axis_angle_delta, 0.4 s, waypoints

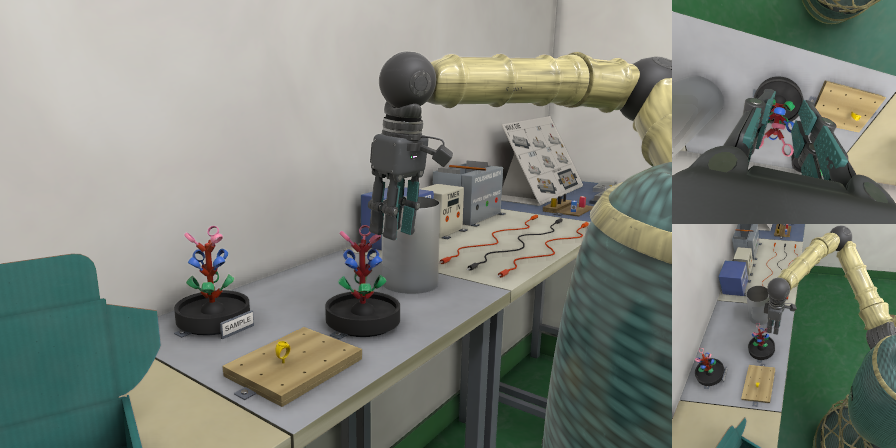R 564 -237 1020, 11 1 -99, 7 100 2, 34. Camera 41 515 1261, 63 -73 -26, -76 -65 -2

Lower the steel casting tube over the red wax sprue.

position: 1.4 2.7 3.5; rotation: -0.01 0.02 -1.00 32.5; gripper: 4.0
